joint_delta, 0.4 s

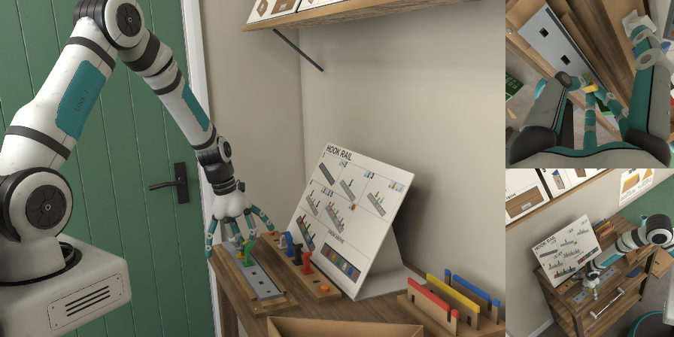R joints -10 34 110 -19 29 146, 596 57 64, 17 -13 -98, -49 -87 3, 15, tips 0 -15 146, 89 -29 145, 8 14 146, -8 13 146, -89 -29 145. Torso joints 774. Base. Camera -217 -756 548, 71 66 -24, 67 -74 -7

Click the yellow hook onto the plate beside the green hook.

R503485494521525435519t500490500i516495491m506506501r494507500l486495491
